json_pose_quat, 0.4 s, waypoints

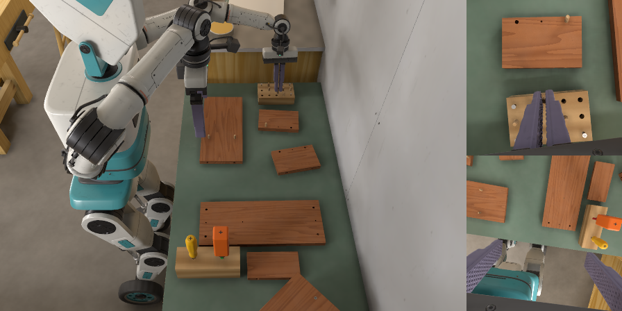R 342 -148 457, 0 0 -100, 0 -100 0, 128. L 609 349 90, 2 -24 -97, -100 -4 -1, 6. Base. Camera 420 -864 1180, 0 62 -78, 100 -1 -1
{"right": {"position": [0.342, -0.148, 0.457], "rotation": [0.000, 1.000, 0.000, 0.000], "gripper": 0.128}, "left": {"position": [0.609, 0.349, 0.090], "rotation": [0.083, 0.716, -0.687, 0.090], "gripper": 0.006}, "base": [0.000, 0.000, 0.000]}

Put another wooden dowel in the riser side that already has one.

{"left": {"position": [0.637, 0.235, 0.067], "rotation": [0.060, 0.843, -0.524, 0.106], "gripper": 0.000}}
